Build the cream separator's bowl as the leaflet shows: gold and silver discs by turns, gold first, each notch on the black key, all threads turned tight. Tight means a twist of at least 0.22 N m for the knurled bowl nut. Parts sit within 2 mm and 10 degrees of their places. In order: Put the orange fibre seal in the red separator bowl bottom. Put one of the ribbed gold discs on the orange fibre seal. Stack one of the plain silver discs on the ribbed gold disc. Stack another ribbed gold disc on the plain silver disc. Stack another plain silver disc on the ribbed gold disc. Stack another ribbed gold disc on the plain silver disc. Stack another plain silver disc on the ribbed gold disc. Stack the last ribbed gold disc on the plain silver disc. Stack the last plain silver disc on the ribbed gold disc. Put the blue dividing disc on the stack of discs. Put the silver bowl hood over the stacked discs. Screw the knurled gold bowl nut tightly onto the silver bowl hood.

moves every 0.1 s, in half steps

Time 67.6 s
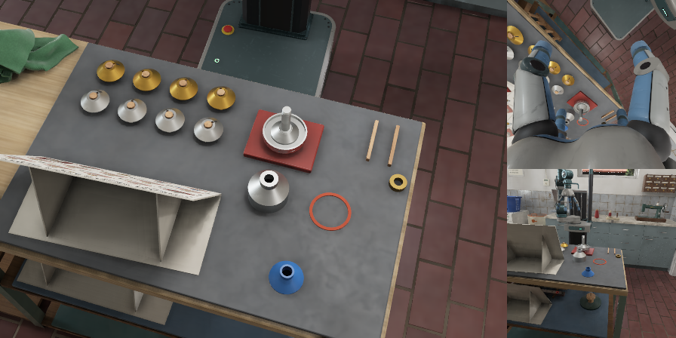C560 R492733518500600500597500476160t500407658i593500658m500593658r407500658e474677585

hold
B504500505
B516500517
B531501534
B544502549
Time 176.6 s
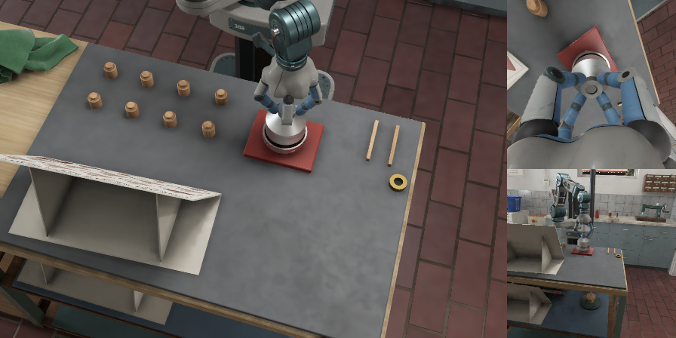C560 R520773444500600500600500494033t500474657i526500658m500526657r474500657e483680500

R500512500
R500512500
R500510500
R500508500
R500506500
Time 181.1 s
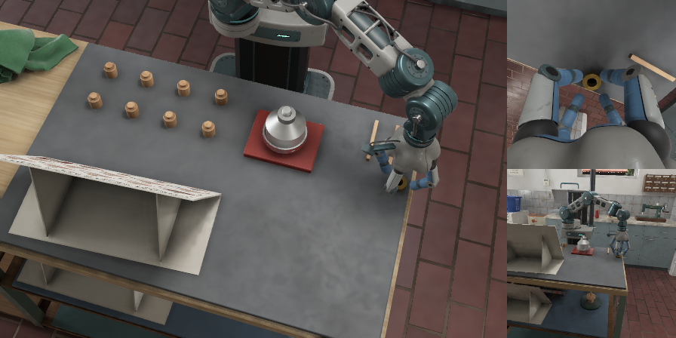C560 R582797416500600500558500581048t500466657i534500658m500534658r467500657e533709464

R500528502
R500522500e500516498
R500512500
R498504500
hold
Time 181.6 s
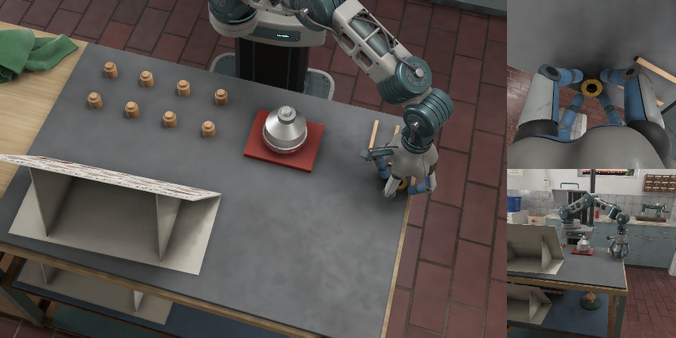C560 R582802417500600500558500581048t500466657i534500658m500534658r467500657e534712464

hold
Rt500505500i493500500m500494500r506500500
Rt500512500i487500500m500488500r512500500
Ri487500500m500488500r512500500
Rt500512500i490500500m500487500r512500500
Rt500502499i494500497m500495498r504500498
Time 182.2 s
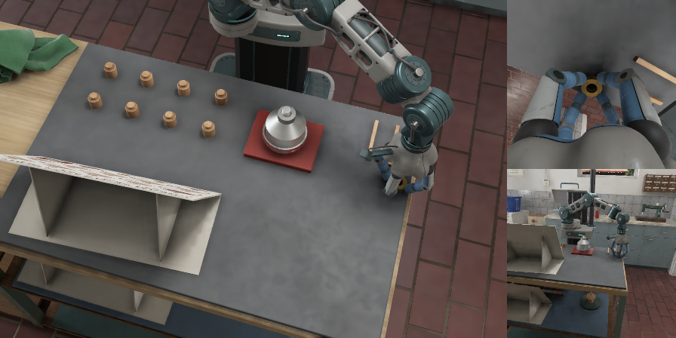C560 R582802417500600500558500581033t500475659i526500660m500526660r474500659e533712464

Rt500506496i488500493m500489494r510500494
Rt500509494i482500490m500483490r516500491
Rt500510495
R500496500
R500472500
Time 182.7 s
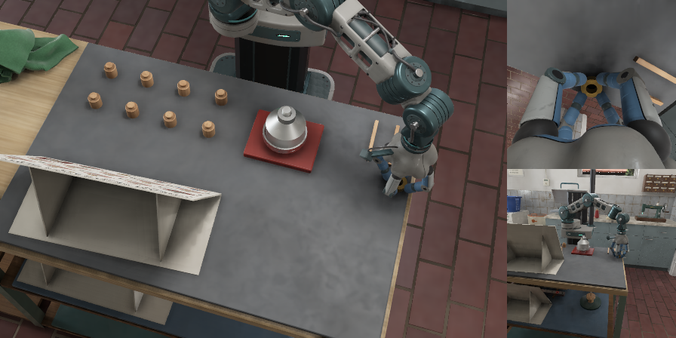C560 R582802417500600500558500581031t500475657i525500658m500525658r475500658e534712464

R494448503
R468436514500498500500
R437436525500494500500
R418442532500492500500
R413446537502490500500
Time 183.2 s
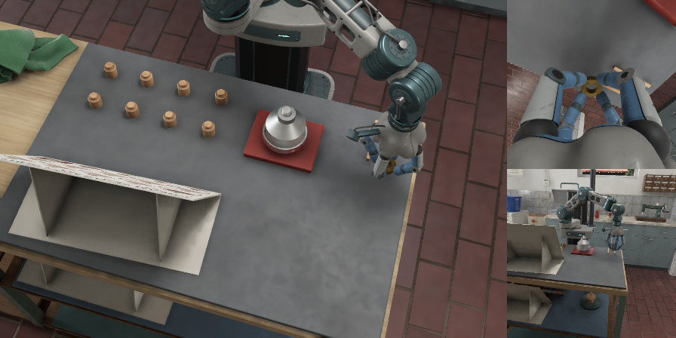C560 R571787421500600499556501583031t500475657i525500658m500525658r475500658e523700470

R411450539502490502500
R409450540502490502500
R409450538502490502500
R409450538502490502500
R409450538502492502500
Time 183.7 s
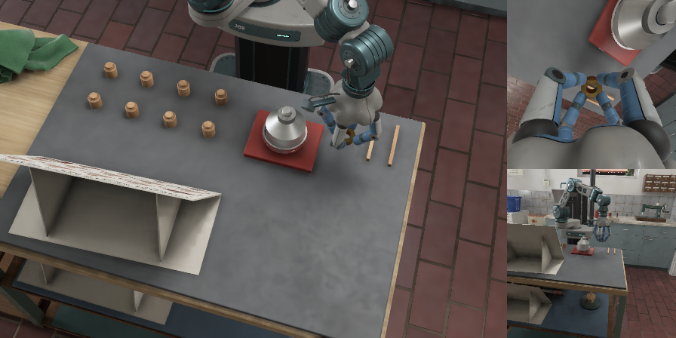C560 R548774431500600499548500588031t500475657i525500658m500525658r475500658e503687483

R409452538500492500500
R407460538500490500500
R407470540502490502500e431478558
R417482536502492502500e444486550
R430492530502494502500
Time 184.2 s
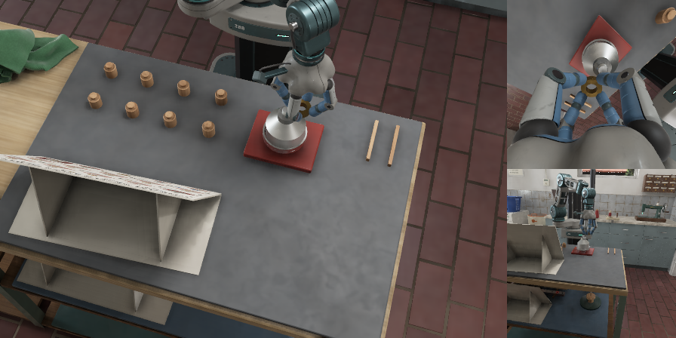C560 R525765442500600499541501591031t500475657i525500658m500525658r475500658e485680499

R460504517
R485514505
R500514498
R500510498
R500506500
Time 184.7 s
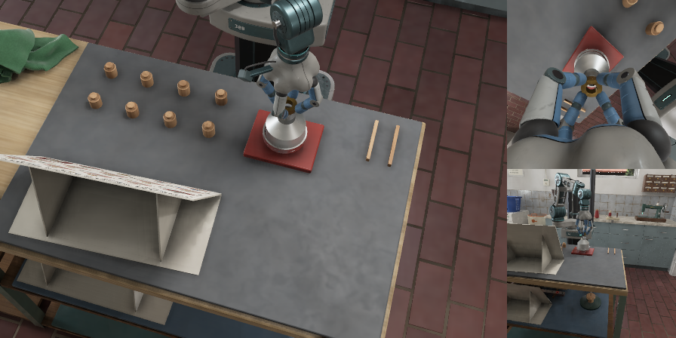C560 R520767444500600500540500592031t500475657i525500658m500525658r475500658e482679501

R500504502
hold
R500500500
hold
hold
R500500500
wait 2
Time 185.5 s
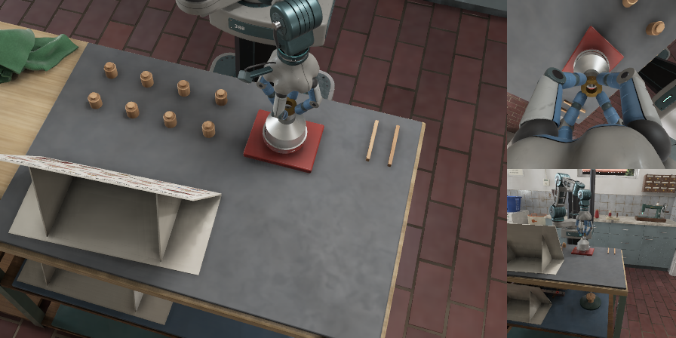C560 R520768444500600500540500592031t500475657i525500658m500525658r475500658e483679501

R498500500
R498502498
R498504498
R500506500
R500506500
R500508500
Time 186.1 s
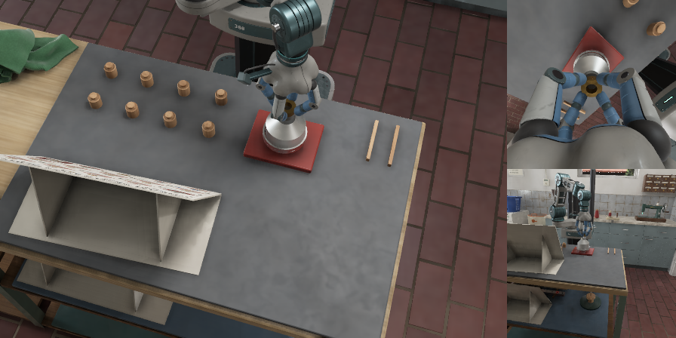C560 R519770444500600500540500592031t500475657i525500658m500525658r475500658e483680500

R500508500
R500506500
R500504500
hold
hold
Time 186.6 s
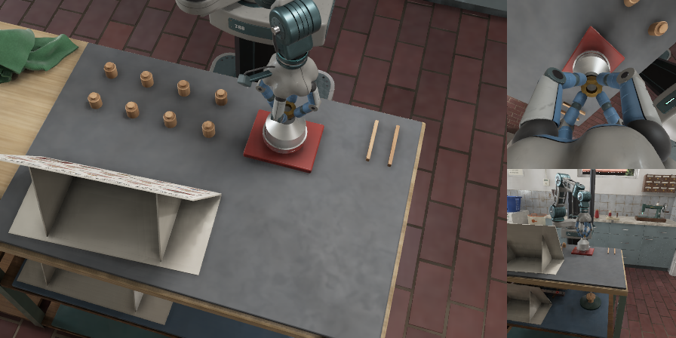C560 R519771444500600500540500592031t500475657i525500658m500525658r475500658e483680500

R500502500500512500500t500509496i484500493m500485493
R500502500500528500500
R500500500500552500500
R500500500500574500500
R498502500500594500500
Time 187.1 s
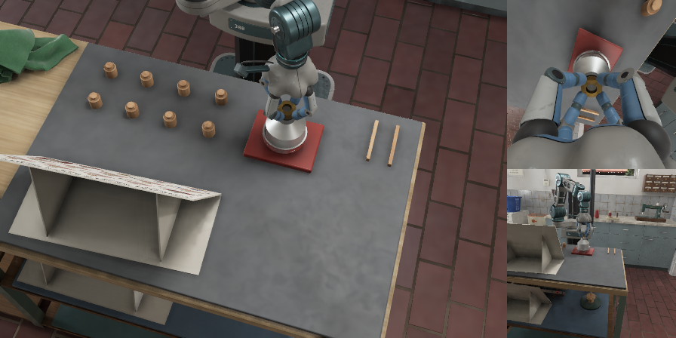C560 R519771444500600500563500578031t500475657i525500658m500525658r475500658e483680500

R498502500500606500500
R500502500500612500500t500508496i485499493r514499493
R500500500500614500500
R500500500500616500500
R500500500500616500500
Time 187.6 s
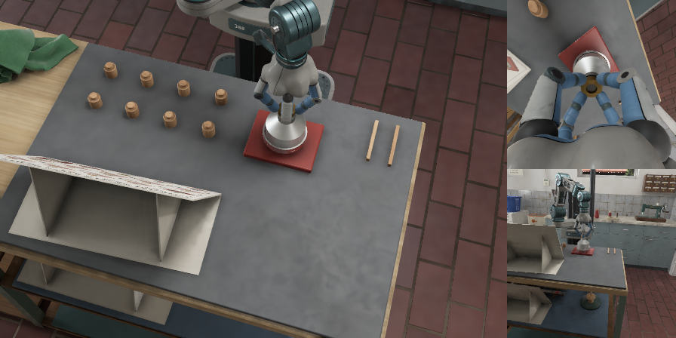C560 R519771444500600500598500481032t500475657i525500658m500525657r475500657e483679500

R500500502500614500500t500508497m500486494
R500500502500614500500
R500500502502614500500
R500500502502614500500
R500500502500614500500
